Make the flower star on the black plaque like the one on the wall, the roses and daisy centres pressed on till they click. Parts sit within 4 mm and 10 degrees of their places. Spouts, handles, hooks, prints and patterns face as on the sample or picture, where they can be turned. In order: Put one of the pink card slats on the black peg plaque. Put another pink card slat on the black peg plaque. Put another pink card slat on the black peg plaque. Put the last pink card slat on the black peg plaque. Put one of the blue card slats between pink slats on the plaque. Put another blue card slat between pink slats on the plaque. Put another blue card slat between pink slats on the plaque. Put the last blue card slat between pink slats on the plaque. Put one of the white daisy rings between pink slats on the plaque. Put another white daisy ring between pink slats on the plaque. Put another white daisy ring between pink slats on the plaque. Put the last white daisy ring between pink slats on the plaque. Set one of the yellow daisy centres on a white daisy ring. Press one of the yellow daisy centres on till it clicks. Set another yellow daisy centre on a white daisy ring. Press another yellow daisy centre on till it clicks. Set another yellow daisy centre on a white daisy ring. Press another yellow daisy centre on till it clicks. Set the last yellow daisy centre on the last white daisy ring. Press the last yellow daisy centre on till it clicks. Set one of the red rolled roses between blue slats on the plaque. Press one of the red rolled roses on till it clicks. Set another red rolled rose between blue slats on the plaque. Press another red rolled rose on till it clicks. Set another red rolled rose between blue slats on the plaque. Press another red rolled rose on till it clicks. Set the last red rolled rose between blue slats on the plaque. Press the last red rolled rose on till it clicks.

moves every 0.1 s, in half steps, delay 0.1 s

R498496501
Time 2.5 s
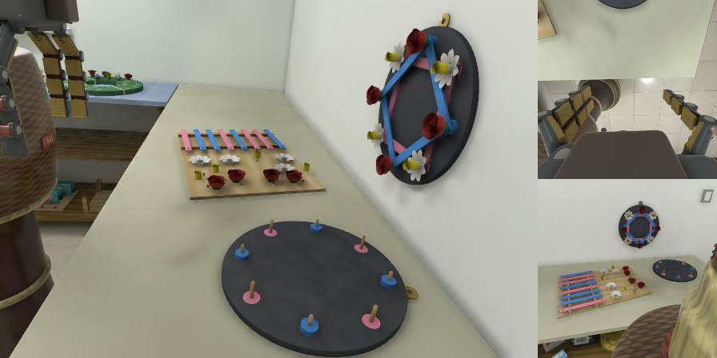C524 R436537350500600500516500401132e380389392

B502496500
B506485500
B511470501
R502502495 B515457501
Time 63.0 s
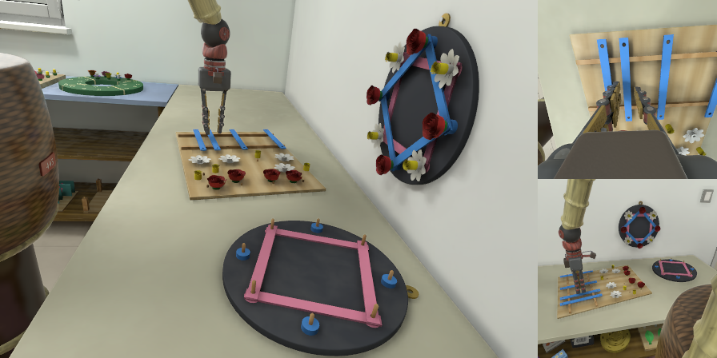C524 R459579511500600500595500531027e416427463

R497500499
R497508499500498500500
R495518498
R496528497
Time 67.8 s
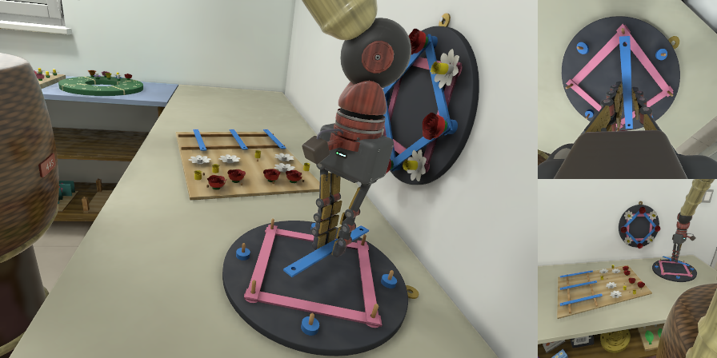C524 R533575358499600501565501424017e453440374

R533508429499516498500
R520510456499510498500
R509508479499506498500
R500504496
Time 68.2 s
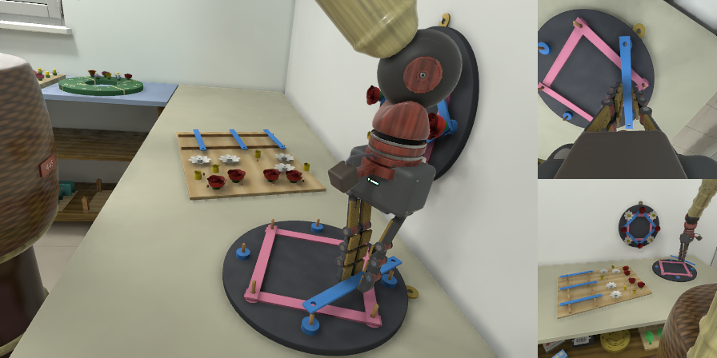C524 R539578347499600501559501419017e455448368

hold
hold
hold
hold
R497496504
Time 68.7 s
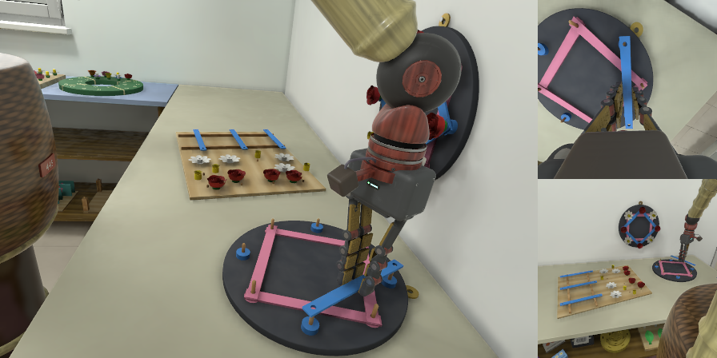C524 R539578347500600500558501419017e455448368

R496496505
hold
hold
hold
hold
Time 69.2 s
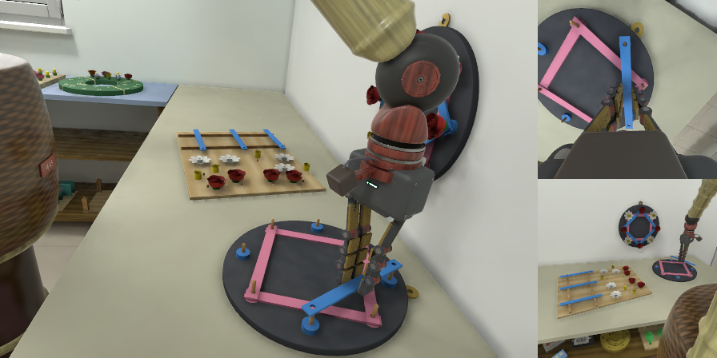C524 R539578347499600500558501419017e455448368

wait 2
R500500504
R501504506
R500508504499498498500
R499508503
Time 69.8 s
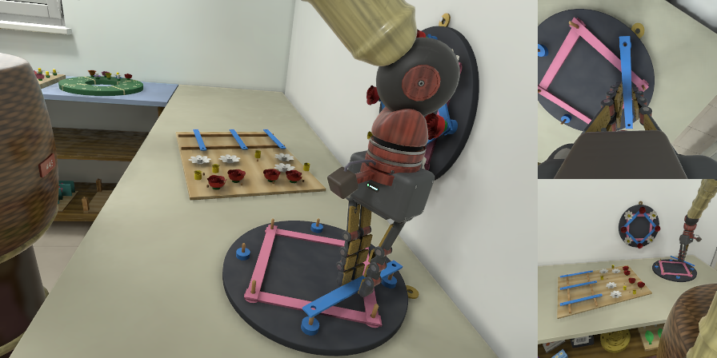C524 R539580348500600500559500419017e455449368

R495510503
R496512505
R495508503
R495502498
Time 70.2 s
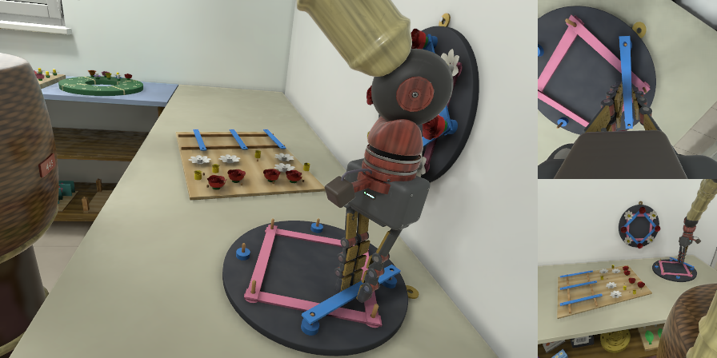C524 R539583348500600500559500419017e456451368

R499498498
hold
R499500503
hold
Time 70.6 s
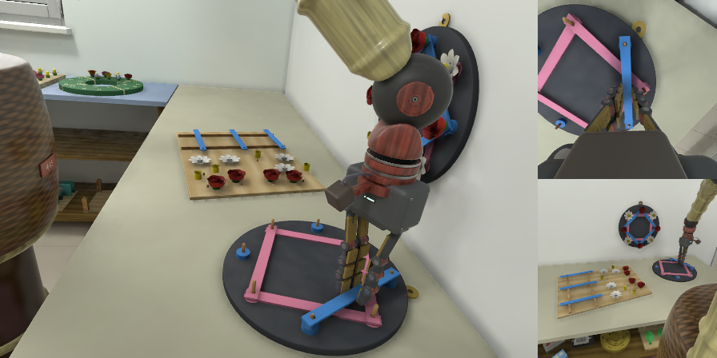C524 R539583348500600500559500419017e456452368

R496498502
hold
hold
R496500502
R496504502500500500510
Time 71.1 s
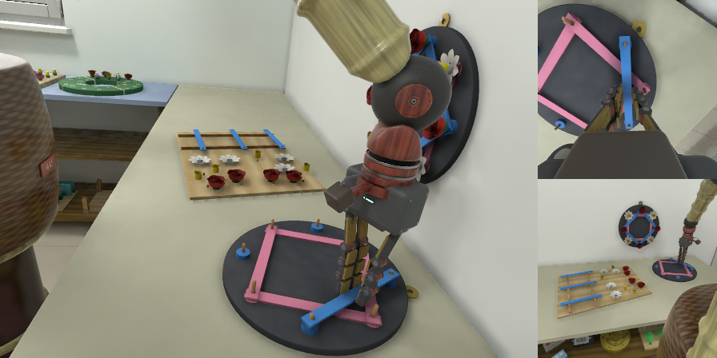C524 R539584348500600500559500419017e456452368

R498504501500500500505
R498500501
R498498501
hold
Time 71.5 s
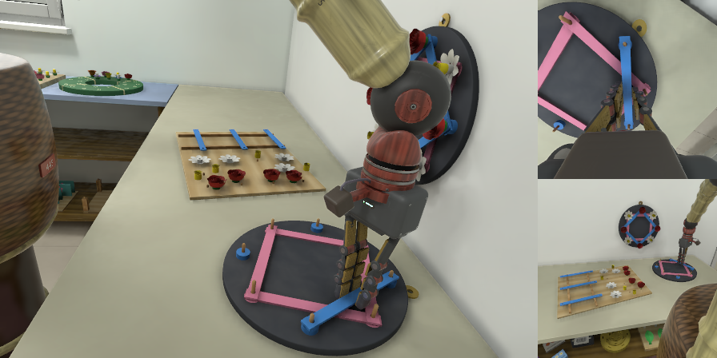C524 R539585348500600500559500419020e456453368

hold
hold
hold
hold
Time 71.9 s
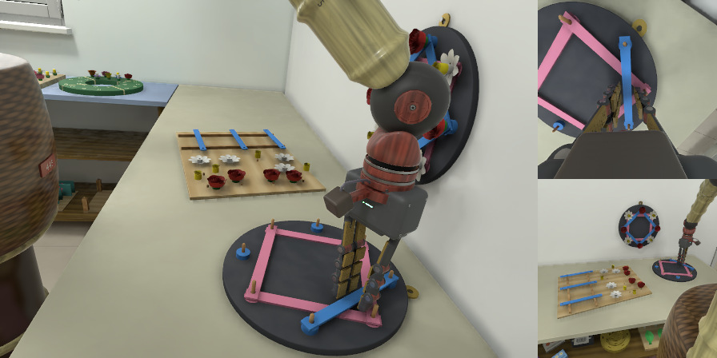C524 R539585348500600500559500419022e456453368

hold
R496486502
R496472505
R494454514500498500500
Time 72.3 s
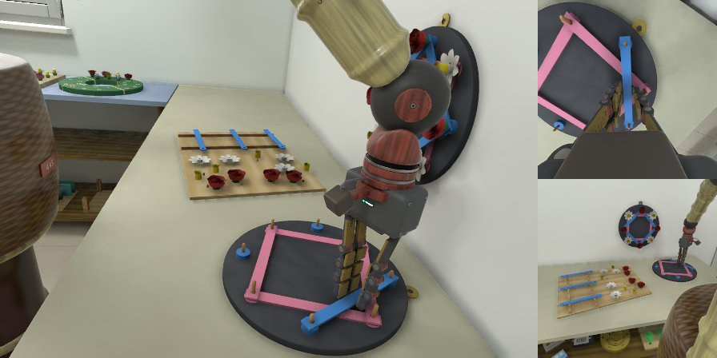C524 R539583348500600500559500419022e456451368

R488446529500494500505
R477456559500488500500
R468472586498482501500
R463488603498480501500
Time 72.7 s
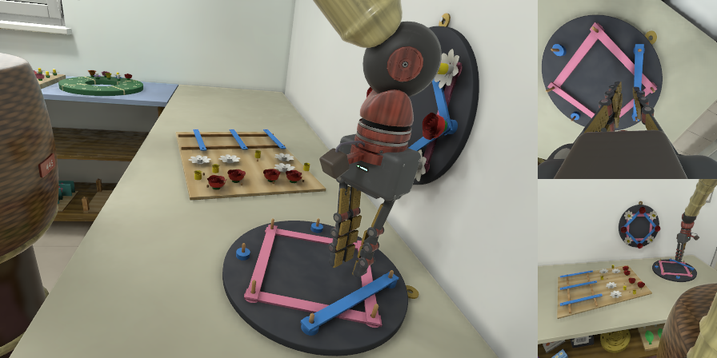C524 R535575359500600500566500424023e453440375

R463494607500478500500
R461498606501478502500
R461496606501478502500
R461496606501478502500
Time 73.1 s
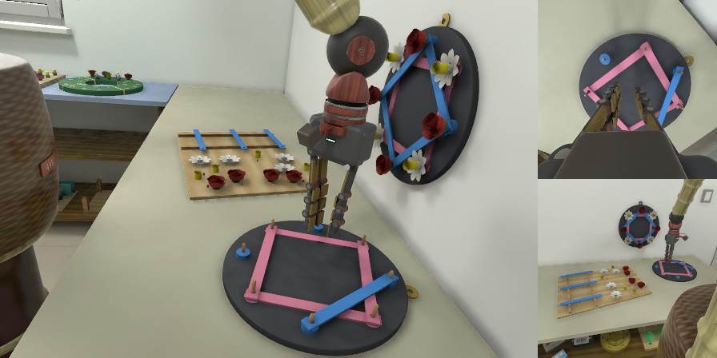C524 R527575382500600499577499436027e450433387

R462496608503476501500
R462496608503476501500
R461496606500478500500
R461496606500478500500
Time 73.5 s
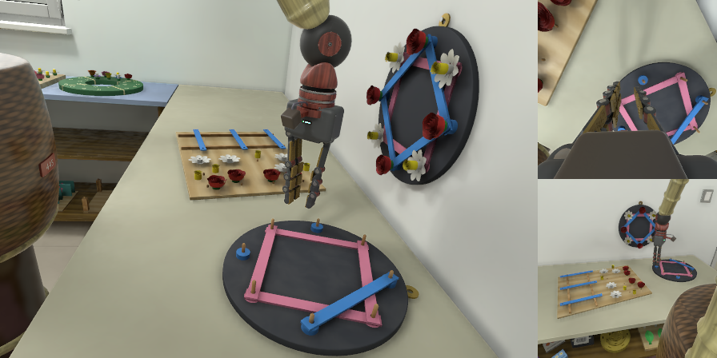C524 R519574405500600499587499450027e447428400

R461498606503478501500
R463496605503478501500
R460498605501478502500
R462496604500478500500
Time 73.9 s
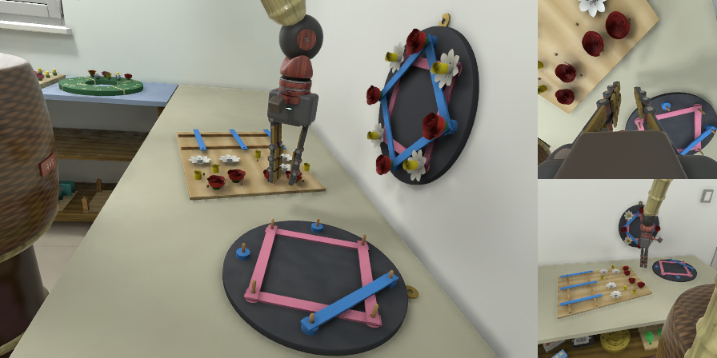C524 R511575428500600499594500465027e443426413

R462496604502478499500
R462496604503478501500
R462496604503478501500
R463496603503478501500
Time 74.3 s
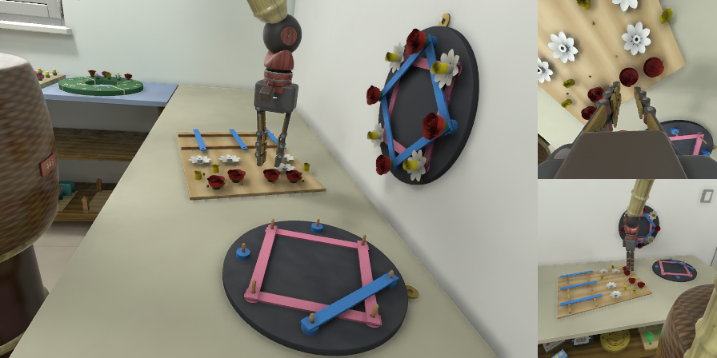C524 R503574450500600499598500481027e439425426

R462498604501478502500
R462498604501478502500
R462496604502478499500
R463494603502478499500
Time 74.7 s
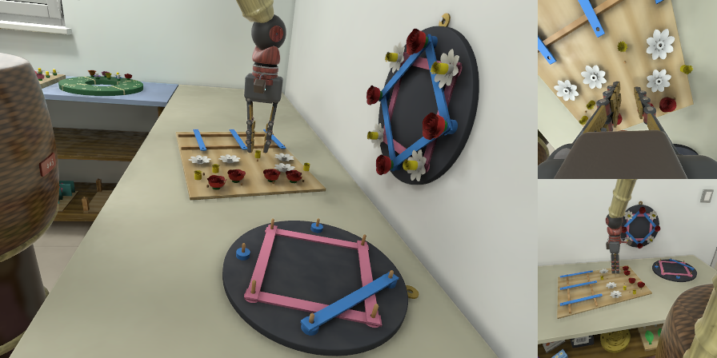C524 R496575470500600499600500495027e435426436

R463494603503476501500
R462498604503476501500
R462498604503478501500
R462496604500478500500
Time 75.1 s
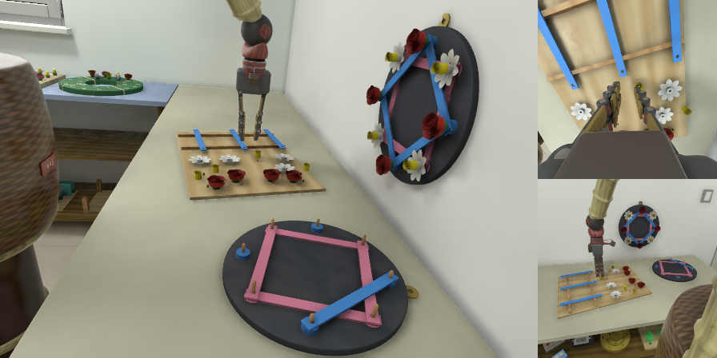C524 R487575496500600499599500514027e429429451

R462498601500478500500
R466508590503480501500
R472516576503484501500
R482518548502490499500
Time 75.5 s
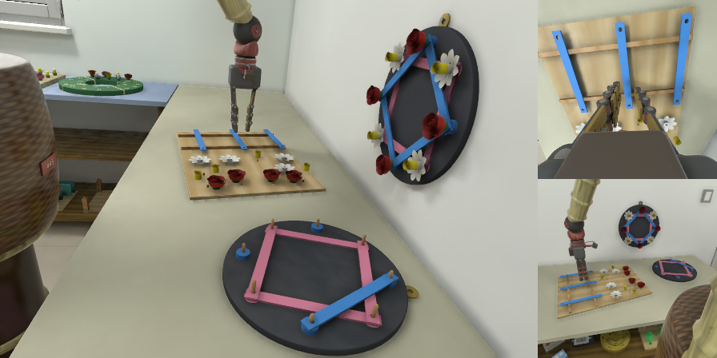C524 R480577516500600499596501528027e425435462

R490512523502494499500
R496504505
hold
hold
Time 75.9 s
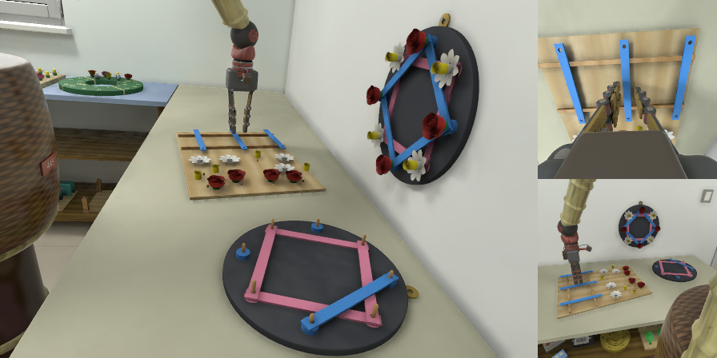C524 R479579519500600499595500531027e424437464

hold
hold
R500496496
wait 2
R498496496
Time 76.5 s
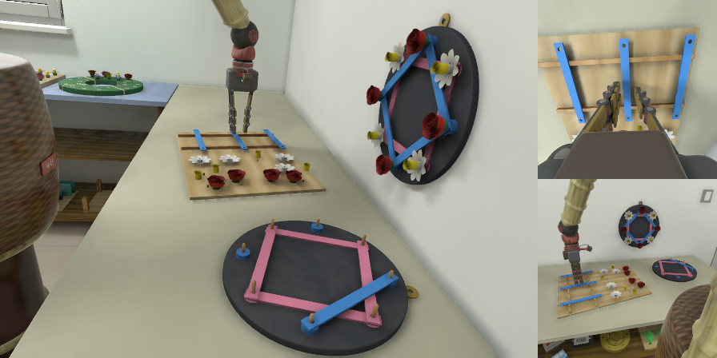C524 R479579519500600500595500531027e424437464

hold
Re512510510
R495504498
R493514499
R495526498
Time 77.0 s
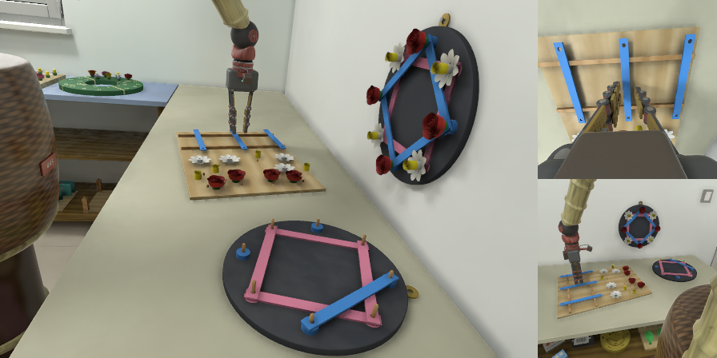C524 R478580519500600500595500531027e425438465

R499528498500500500485
R499520498
R499508498
R499498498
